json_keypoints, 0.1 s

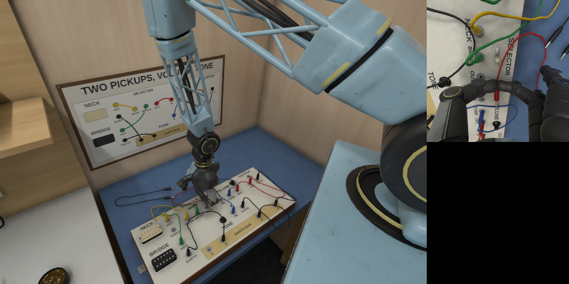R 514 -116 49, 1 0 -100, 93 -36 0, 0, tips 0 -12 157, 30 95 176, 0 8 159, -30 95 176. Base. Camera 182 341 724, 44 -68 -59, -84 -55 2
{"arm": {"points": [513.4, -116.5, 168.8, 504.8, -112.8, 48.8, 523.4, -120.0, 48.9], "thumb": [0.0, -11.7, 157.2], "index": [30.3, 95.1, 175.8], "middle": [0.0, 7.7, 159.4], "ring": [-30.3, 95.3, 175.9]}, "base": [0.0, 0.0, 0.000]}

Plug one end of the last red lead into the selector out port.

{"arm": {"points": [513.4, -117.2, 168.5, 504.8, -113.5, 48.5, 523.4, -120.7, 48.6], "thumb": [0.0, -4.2, 153.2], "index": [30.3, 95.5, 175.5], "middle": [0.0, -3.4, 152.0], "ring": [-30.3, 95.4, 175.8]}}
